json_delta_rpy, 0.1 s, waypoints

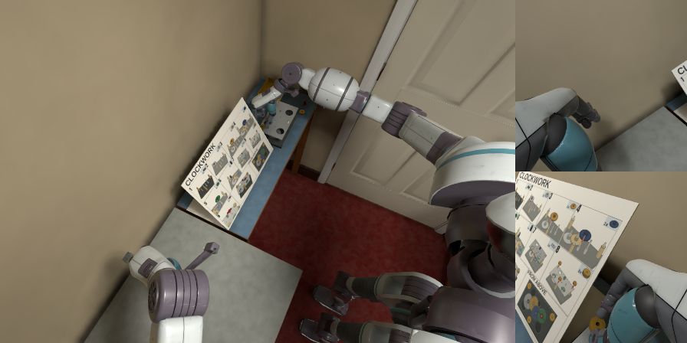R 682 -450 896, -15 30 -94, 88 48 1, 9, tips 22 37 153, 24 76 155, 9 55 81. L 596 249 1149, 0 0 -100, -100 0 0, 119, tips 21 14 152, 30 -130 154, 6 -130 154. Base. Camera 347 257 1897, 21 -43 -88, -88 -47 2

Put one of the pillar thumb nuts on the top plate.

{"right": {"position": {"x": -2.0, "y": -0.5, "z": -2.2}, "rotation": {"roll": -0.3, "pitch": -0.3, "yaw": -13.6}, "grip": 0.00, "thumb": {"thumb_x": 0.6, "thumb_y": 5.4, "thumb_z": -1.1}, "index": {"index_x": 0.7, "index_y": -5.7, "index_z": -1.4}, "middle": {"middle_x": 0.0, "middle_y": 0.0, "middle_z": -0.3}}, "left": {"position": {"x": -0.4, "y": 0.4, "z": -0.1}, "thumb": {"thumb_x": 0.0, "thumb_y": -0.1, "thumb_z": 0.0}, "index": {"index_x": 0.0, "index_y": 0.1, "index_z": 0.0}, "middle": {"middle_x": 0.0, "middle_y": 0.1, "middle_z": 0.0}}, "base": {"forward": 0.2, "left": -0.3, "turn_left": 0.0}}
